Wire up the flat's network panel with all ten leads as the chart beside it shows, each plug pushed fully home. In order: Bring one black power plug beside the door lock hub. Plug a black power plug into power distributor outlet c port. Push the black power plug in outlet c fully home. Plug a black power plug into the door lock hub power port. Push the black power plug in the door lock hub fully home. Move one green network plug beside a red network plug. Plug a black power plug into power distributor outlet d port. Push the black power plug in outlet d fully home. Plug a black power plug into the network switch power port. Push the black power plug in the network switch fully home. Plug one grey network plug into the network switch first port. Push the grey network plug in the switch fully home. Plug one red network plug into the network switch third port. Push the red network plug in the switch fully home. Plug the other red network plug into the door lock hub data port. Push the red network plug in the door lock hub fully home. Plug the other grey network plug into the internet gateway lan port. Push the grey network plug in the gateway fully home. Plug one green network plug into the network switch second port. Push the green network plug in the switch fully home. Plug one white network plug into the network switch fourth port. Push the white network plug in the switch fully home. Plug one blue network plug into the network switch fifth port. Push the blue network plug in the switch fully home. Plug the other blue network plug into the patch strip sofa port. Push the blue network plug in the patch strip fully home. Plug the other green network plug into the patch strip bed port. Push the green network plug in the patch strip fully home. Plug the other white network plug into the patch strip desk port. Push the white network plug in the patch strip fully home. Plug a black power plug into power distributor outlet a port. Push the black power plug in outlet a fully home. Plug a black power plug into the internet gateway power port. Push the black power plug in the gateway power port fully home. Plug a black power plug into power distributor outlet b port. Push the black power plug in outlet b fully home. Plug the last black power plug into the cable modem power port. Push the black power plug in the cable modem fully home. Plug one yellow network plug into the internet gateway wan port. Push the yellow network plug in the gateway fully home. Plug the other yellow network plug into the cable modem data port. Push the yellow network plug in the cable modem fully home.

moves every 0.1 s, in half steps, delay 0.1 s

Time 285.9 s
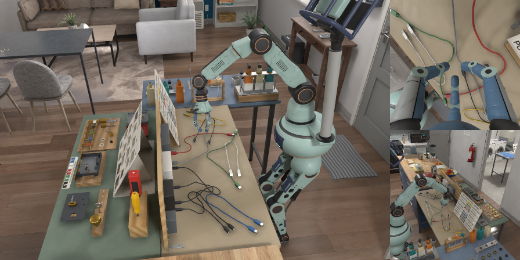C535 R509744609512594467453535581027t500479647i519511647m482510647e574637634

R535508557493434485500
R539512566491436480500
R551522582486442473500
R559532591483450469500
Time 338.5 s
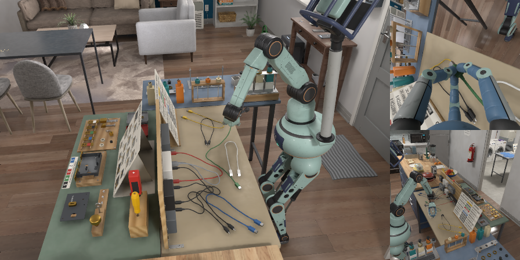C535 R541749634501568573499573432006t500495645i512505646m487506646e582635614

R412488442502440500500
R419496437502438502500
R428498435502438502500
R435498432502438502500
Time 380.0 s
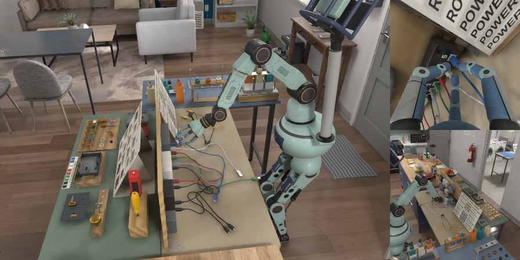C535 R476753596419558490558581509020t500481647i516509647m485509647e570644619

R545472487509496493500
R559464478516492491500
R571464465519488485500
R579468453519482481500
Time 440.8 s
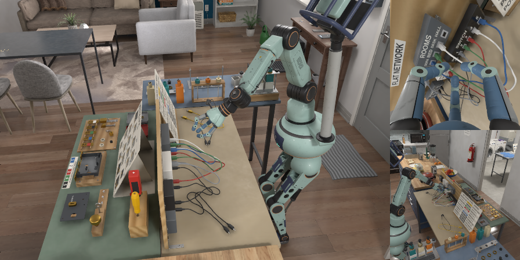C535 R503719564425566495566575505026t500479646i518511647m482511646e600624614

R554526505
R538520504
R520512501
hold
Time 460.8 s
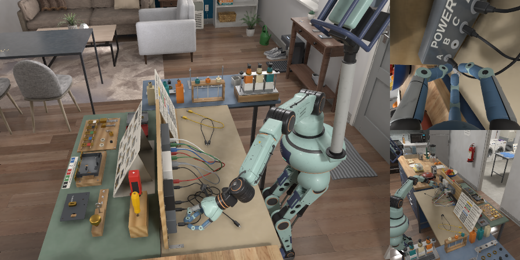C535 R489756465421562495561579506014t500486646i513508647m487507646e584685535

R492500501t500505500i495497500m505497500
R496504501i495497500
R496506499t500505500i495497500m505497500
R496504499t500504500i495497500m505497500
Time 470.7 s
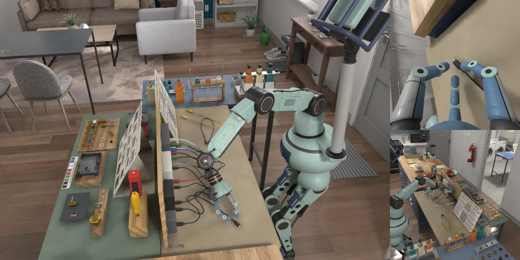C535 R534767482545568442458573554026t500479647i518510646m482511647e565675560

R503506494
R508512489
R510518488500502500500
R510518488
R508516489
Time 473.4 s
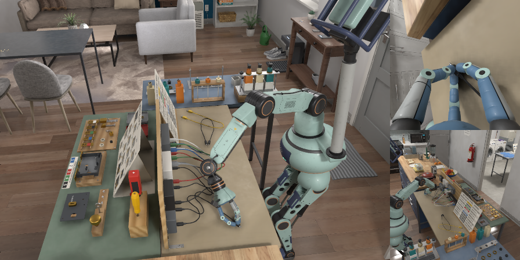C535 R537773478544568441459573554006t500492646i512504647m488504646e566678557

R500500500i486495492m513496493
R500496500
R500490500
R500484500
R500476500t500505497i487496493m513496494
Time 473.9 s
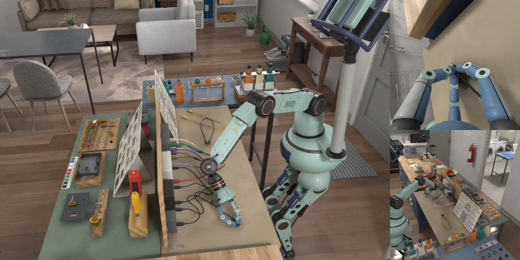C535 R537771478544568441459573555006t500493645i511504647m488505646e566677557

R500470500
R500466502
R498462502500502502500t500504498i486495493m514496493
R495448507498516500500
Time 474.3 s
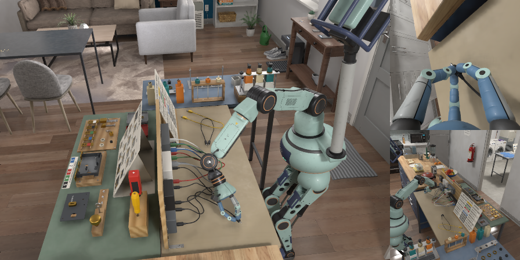C535 R537764478543568441459573555005t500494645i511505647m487505646e567673558

R490432512498534498500i486496493
R485428518498550498500
R482436521499556496500
R478444523501560496500m514497493
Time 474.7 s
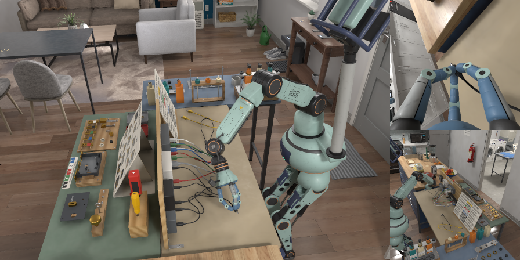C535 R533749481522567429481574564006t500494645i511505647m488505646e574653566

R474450522503560496500t500503499
R472456522503560496500
R470458523501562496500
R468460521500560498500
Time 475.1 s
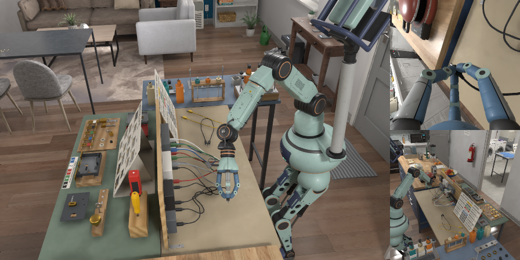C535 R527740485493567427511574567006t500494645i511505647m488506646e582642571

R464462520502560498500i485496493
R460464518506560503500
R457464515512558512500m515497493
R455466515521552520500
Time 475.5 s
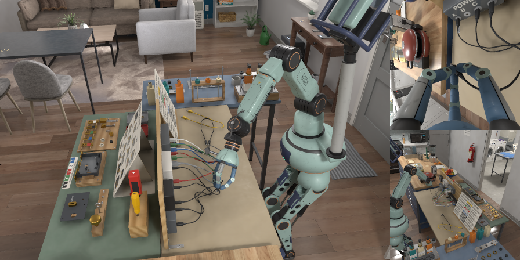C535 R518731491461569439539572557006t500494645i512505647m488506647e591633574

R453466514523548522500t500502499
R447468513514554515500i484496492
R443474513499560504500
R439480510492560499500
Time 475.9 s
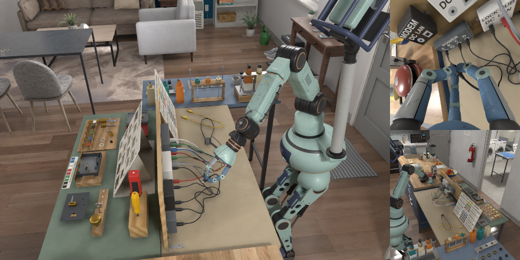C535 R506725495435569468552571547006t500494645i512505647m488506647e595632570

R436484509488558498500i484497492
R434494507488552498500
R436502505490542500500t500501499
R447510501494526501500
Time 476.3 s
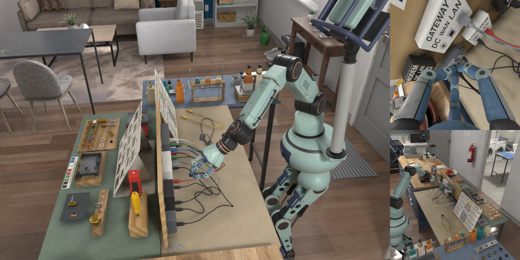C535 R493722498428569491567572516006t500494645i511506647m488506647e591640563

R460512499495512503500m515496492
R472512499
R482510499t500501500
hold
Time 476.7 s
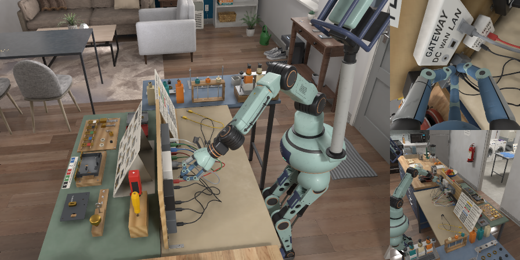C535 R484725499427568495568573508006t500494645i511505647m488506646e585647559

hold
R500500500i484496491
R500500500500502500500
hold
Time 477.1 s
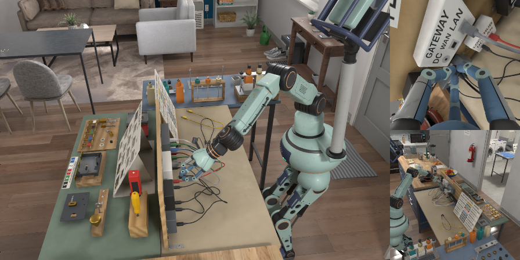C535 R484725498427568496567573508006t500494645i511505647m488506646e585648559

Rm516497492
hold
hold
hold
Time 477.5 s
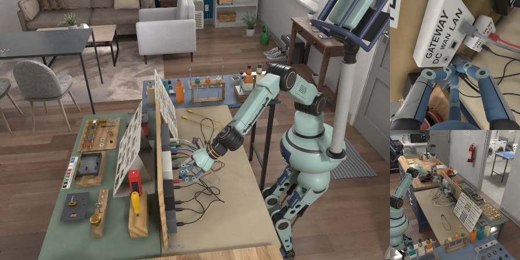C535 R484725498427568496567573508006t500494645i511505647m488506646e585648559

hold
hold
R494498499499500506500
R488494498498500510500
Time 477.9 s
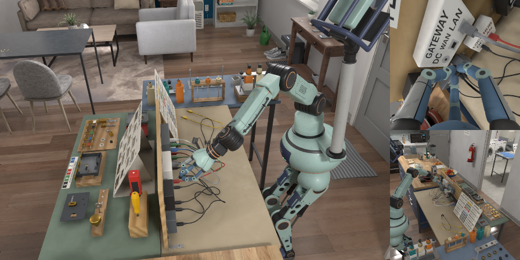C535 R483725498425566496566575507006t500494645i511505647m488506646e585648559

R488496498
R488498498500500502500
R490500498
R492500499
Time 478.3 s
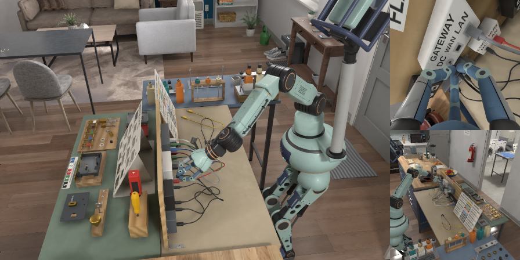C535 R481724498424564496564576507006t500494645i511505647m488506646e584649558

R492500499
R494500499
R494500499
hold
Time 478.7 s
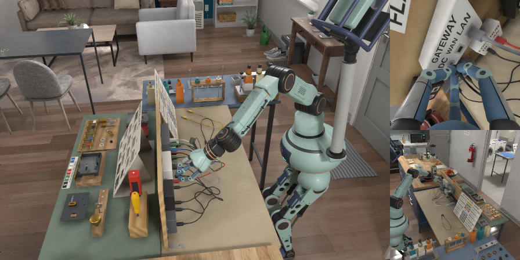C535 R480724498424564496564576507006t500494645i511506647m488506646e583650558

hold
hold
Rt500502499i480494489m519494489
R494502499t500505497i477493486m522493486
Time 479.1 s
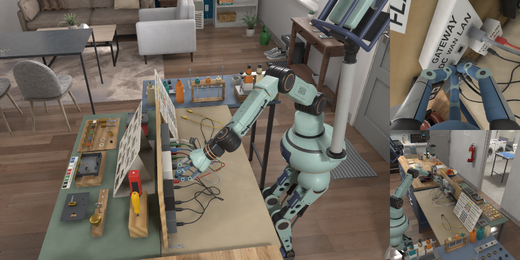C535 R480724498424564496564576507006t500494645i511506647m488506646e583650558

R492502501i477492486m523493486
R490502500i478493487m522493487
hold
R490502498
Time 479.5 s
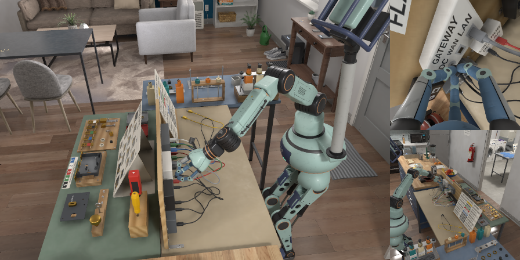C535 R479724498424564496564576507005t500495644i511506646m488506646e583650558

Rt500504499
R490504500t500503499m522494487
Ri477493487
hold
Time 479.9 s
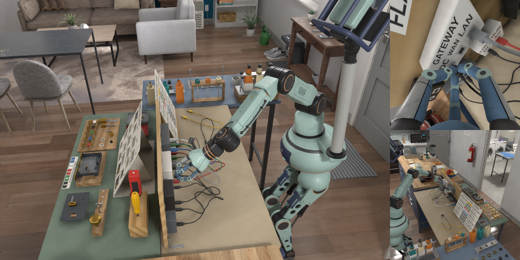C535 R479724498424564496564576507005t500495645i511506646m488507646e583651558

Rm523493487
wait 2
R496504499t500502500i483493491m517494491
R500504500t500501500i494498498m506498498
Rt500499500i501501500m499501500
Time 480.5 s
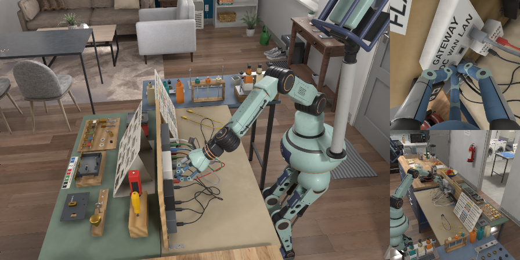C535 R479724498424564496564576507005t500495645i511507647m488507646e583650558

R502502500t500497500i502502500m498502500
R524498502t500496499i503502499m497502499
R544494502t500496500
R536494502
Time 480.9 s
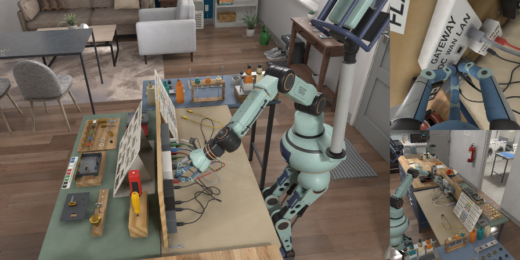C535 R481725498424564496564576507011t500493645i514508647m485508647e584649558

Rt500495501i499500500m501499500
Rt500494501i499499500
Rt500495501
Rt500502501i496497500m503498500
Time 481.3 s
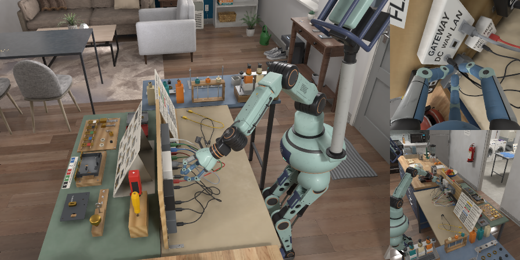C535 R485724498424564496564577507015t500486645i514508646m485508646e586646559

R498500500t500503501m503498500
R492500499t500503501i496498500m504498501
R492502499t500504500i496498500m504498500
R496502499t500505500i496498500m504498500
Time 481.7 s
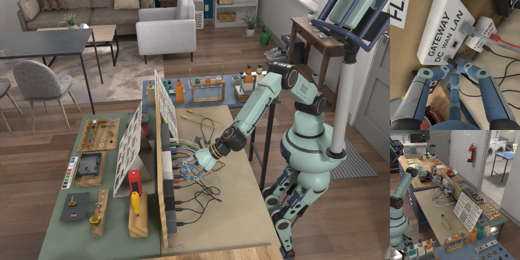C535 R485724498424564496564576507009t500489646i511506647m488506646e586647559

R496504499t500505500i496497500m505498500
R496504499t500505500i496497500m504498500
R494502499i496497500m505498500
R492498501t500503498i496498498m504498498
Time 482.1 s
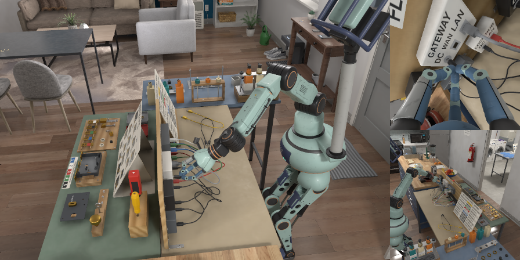C535 R484725498424564496564576507001t500493647i507505647m492505647e585647559

R488496500t500504497i494496496m506496496
R482496501m505496496
R480494501
R477496502t500503499
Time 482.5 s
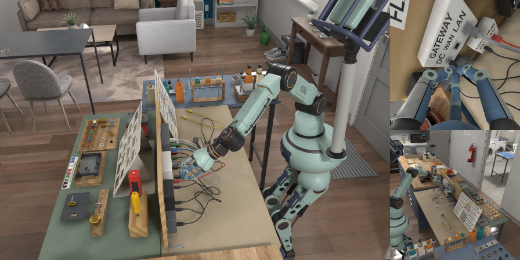C535 R483724498424565496564576507002t500495646i507508648m492507648e585648559

R477498502t500517490i476482481m524483482
R475498502t500520487i472479476m529480476
R477500502t500513491i477483483m523484483
R477498502t500506497i485488490m515489491
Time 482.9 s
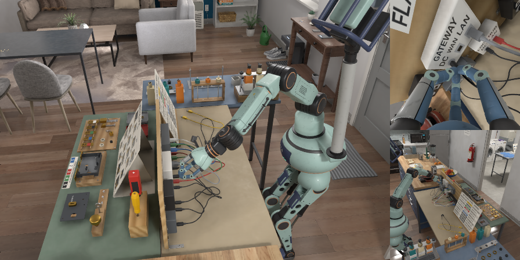C535 R481723498424565495565576507000t500500644i507508648m492508647e584648559

R475500502t500498501i493493496m506493496
R475500502t500497501i495493496m505493497
hold
Rt500499500
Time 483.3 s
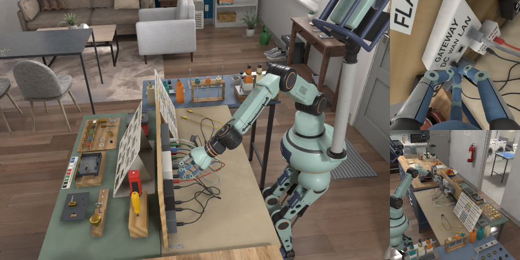C535 R481722498424565495565576507003t500498645i507511648m492511648e584649559

Rt500503499i491488494m509489494
hold
hold
R492504501
R502504498500500500500i490490495m509491495
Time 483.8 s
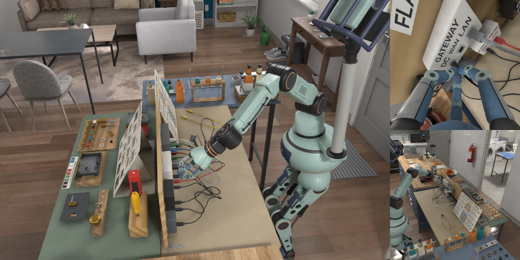C535 R481722498424565495565576507003t500499644i508511648m492511648e584649559

R507502497t500497500i495493496m505493496
R508500499t500490501i503498498m497498498
R510494500t500485501i508501498m492502499
R512490502i508503500
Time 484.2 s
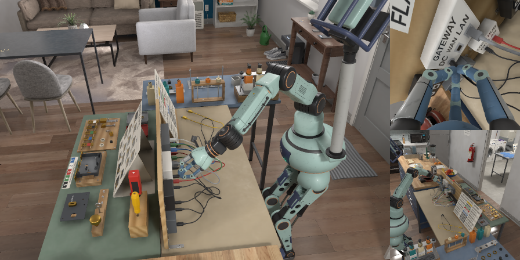C535 R482723498425566495565575507001t500494645i508506647m492506646e585647559

R511488504
R513486504500498500500
R523482506502494500500
R532476512504492501500t500497500i503502500m496502500
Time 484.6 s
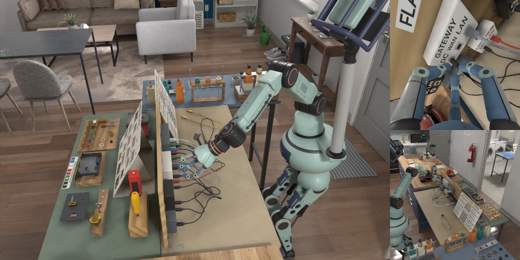C535 R485720499424565495565576508019t500482646i515509647m485509646e587645560

R546472528510484500500
R559472545514476500500
R569478571520468501500
R572490589524464500500
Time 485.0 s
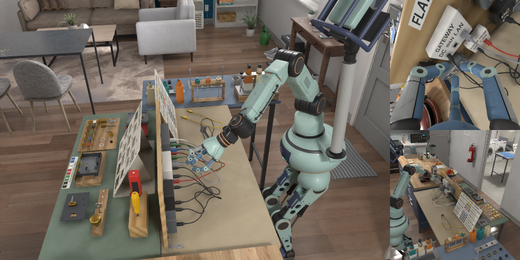C535 R495714504425565490562575521026t500479646i518510647m482511646e594634568

R568502603527460498500
R559512607527460498500
R550520612525462498500
R543524615521464495500
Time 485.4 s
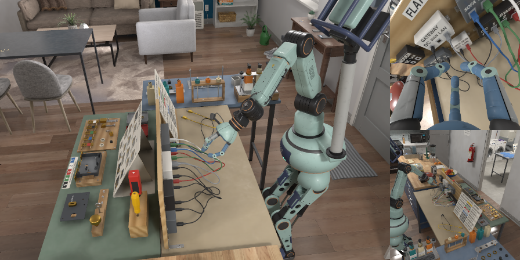C535 R511714528429568479549568555027t500479646i518511647m481511646e609619590

R531522601506476491500
R520518583492490486500
R518522574489494484500
R517526588491490484500
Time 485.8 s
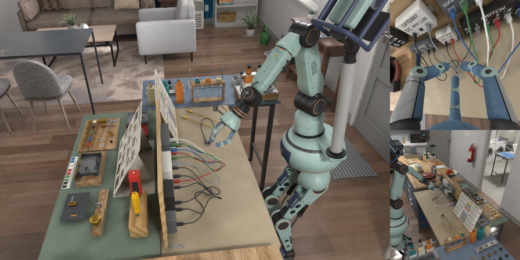C535 R518718547437572471544564563027t500479646i518511647m481511646e614616598

R516532606492486486500
R512536618500482488500
R508538621510476490500
R504540618516474491500
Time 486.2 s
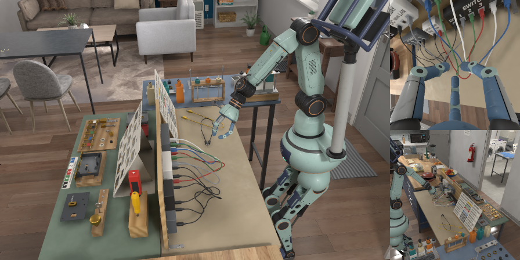C535 R521724568448576461543563565027t500479646i518511647m481511646e615615604

R500542618516474491500
R496546619512474488500
R492550616510474488500
R489556614508474487500
